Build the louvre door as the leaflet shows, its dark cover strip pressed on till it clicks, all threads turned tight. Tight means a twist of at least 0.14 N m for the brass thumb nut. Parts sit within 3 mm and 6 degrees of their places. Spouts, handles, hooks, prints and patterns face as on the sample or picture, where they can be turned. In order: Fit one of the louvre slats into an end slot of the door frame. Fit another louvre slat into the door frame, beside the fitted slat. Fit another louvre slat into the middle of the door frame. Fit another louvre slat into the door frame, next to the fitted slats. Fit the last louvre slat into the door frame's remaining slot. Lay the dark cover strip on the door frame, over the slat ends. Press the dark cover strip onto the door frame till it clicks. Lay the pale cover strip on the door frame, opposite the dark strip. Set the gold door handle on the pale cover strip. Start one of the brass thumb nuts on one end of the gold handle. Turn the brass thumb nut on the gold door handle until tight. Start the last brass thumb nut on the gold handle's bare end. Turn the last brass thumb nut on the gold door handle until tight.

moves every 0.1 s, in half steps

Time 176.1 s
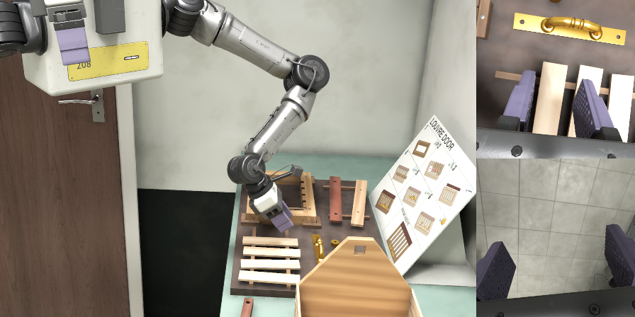C524 R439558471513599493527490404094e355537478 L535691577559581498495500400042e549610635

L500506500
hold
hold
L500514500
L500530500
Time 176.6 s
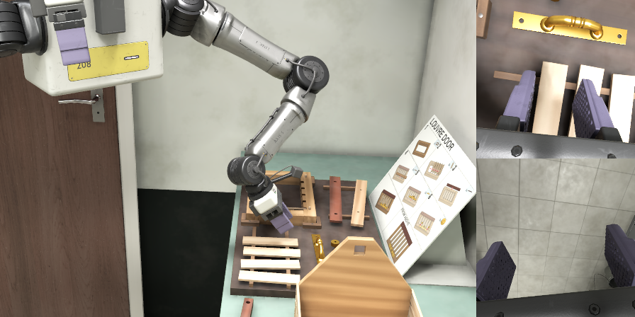C524 R439558471513599493527490404094e355537478 L536692577559581497495500400042e548611635

L498540501
L500542500
L500536500
L500528500
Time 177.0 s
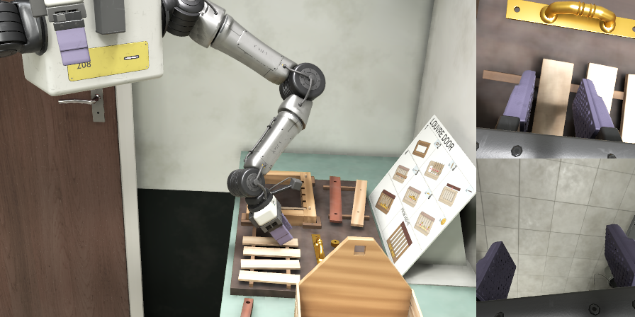C524 R439558471513599493527490404094e355537478 L535701577559581497495500400042e546615633

L500516500
Le501498493
hold
L500498500500500500460
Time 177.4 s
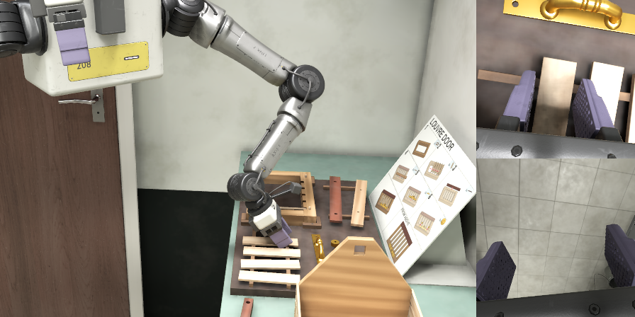C524 R439558471513599493527490404094e355537478 L536703577559581497495500400042e546616632

L498500501
hold
hold
hold
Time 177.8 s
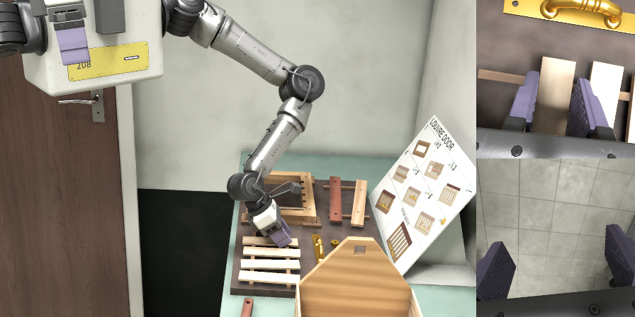C524 R439558471513599493527490404094e355537478 L535703577559581497495500400034e546616632

hold
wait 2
L500482500
L501462502
L504440509496500500500
